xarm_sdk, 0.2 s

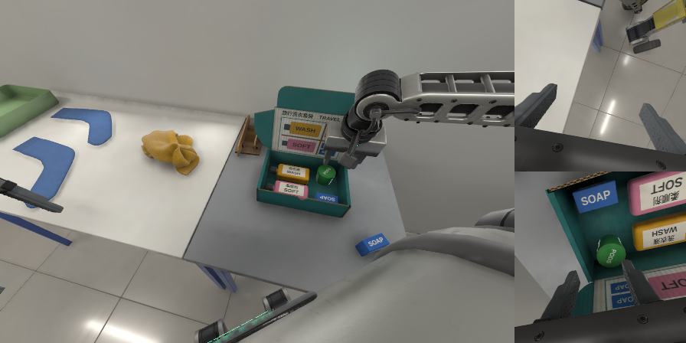R 332 -356 915, 14 -18 -97, 61 79 -5, 57. L 340 267 981, 0 -21 -98, -87 49 -10, 110. Base. Head -23 50. Camera 111 -29 1274, 59 -25 -77, -38 -92 0
right.set_servo_cartesian([332.5, -356.0, 915.3, -176.9, 12.9, 142.9])
right.set_gripper_position(440)
left.set_servo_cartesian([339.5, 266.9, 981.2, -174.1, -10.6, -120.6])
left.set_gripper_position(850)
base.move(0.0, 0.0, 0.0)
head.move(-22.6, 50.4)

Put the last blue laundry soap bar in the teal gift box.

right.set_servo_cartesian([332.1, -356.9, 915.3, -176.9, 12.9, 142.4])
left.set_servo_cartesian([340.1, 265.7, 981.2, -174.1, -10.6, -120.6])
base.move(0.0, 0.0, -4.6)
